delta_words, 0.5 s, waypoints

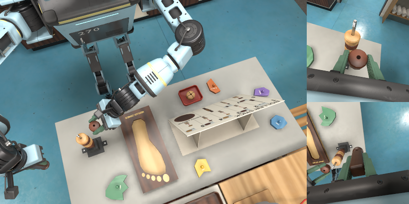R -372 713 67, 0 100 1, -91 0 -41, 25. L -239 839 225, -70 65 -31, -41 0 91, 43. Base. Camera 1052, 0 93 37, 100 0 0

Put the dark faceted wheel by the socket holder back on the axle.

R right 0 close 10 L up 72 near 20 ccw 5 close 18 B500500500
